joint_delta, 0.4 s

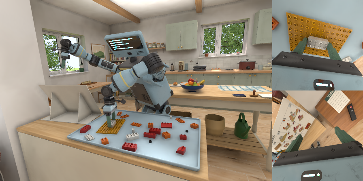R joints 143 31 -80 49 -95 108 -158, 644 -341 387, 25 -3 -97, -9 -100 1, 110. L joints -36 137 45 105 -78 61 5, 502 279 32, 0 2 -100, 72 69 1, 68. Torso joints 394. Base. Camera 839 1058 407, -56 -81 -21, -82 58 -5

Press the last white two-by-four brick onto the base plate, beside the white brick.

L503499501500503503499510 B500500500
